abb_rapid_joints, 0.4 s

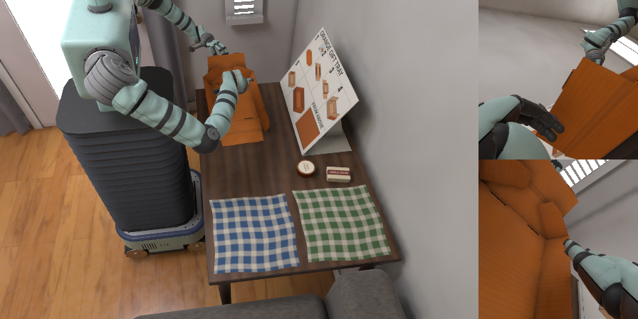R joints 48 21 -63 91 50 -59 20, 444 69 75, 20 0 -98, 38 92 7, 24, tips 46 87 62, 22 120 82, 4 128 87. L joints 14 60 -53 58 -14 89 12, 377 366 48, 43 -69 -58, -32 49 -81, 50, tips 13 -8 105, 18 -71 105, 4 -71 106. Torso joints 298. Base. Camera 290 -987 1063, 7 60 -79, 99 -13 -1
T_ROB_R: MoveAbsJ [48.0,20.8,-62.9,91.2,50.0,-58.6,20.2], vmax, fine, tool0;
T_ROB_R: g_MoveTo 24.1;
T_ROB_R: Set_thumb [46.4,87.2,62.0];
T_ROB_R: Set_index [22.4,120.2,81.8];
T_ROB_R: Set_middle [3.8,127.5,87.1];
T_ROB_L: MoveAbsJ [14.3,60.3,-53.1,57.5,-14.4,89.2,11.9], vmax, fine, tool0;
T_ROB_L: g_MoveTo 50.1;
T_ROB_L: Set_thumb [12.7,-8.2,104.6];
T_ROB_L: Set_index [17.9,-70.7,105.2];
T_ROB_L: Set_middle [3.6,-71.0,105.8];
Set_torso [297.8];
Set_base [0.0,0.0,0.0];

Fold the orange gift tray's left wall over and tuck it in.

T_ROB_R: MoveAbsJ [42.0,17.2,-56.8,92.2,37.0,-60.5,34.0], vmax, fine, tool0;
T_ROB_R: g_MoveTo 24.7;
T_ROB_R: Set_thumb [46.5,87.1,62.0];
T_ROB_R: Set_index [22.4,120.3,81.6];
T_ROB_R: Set_middle [3.8,129.2,84.7];
T_ROB_L: MoveAbsJ [14.4,60.2,-53.1,57.5,-14.5,89.2,11.9], vmax, fine, tool0;
T_ROB_L: g_MoveTo 49.6;
T_ROB_L: Set_thumb [12.8,-8.3,104.6];
T_ROB_L: Set_index [17.9,-71.5,105.2];
T_ROB_L: Set_middle [3.5,-70.2,106.0];
Set_base [-0.1,0.0,0.0];
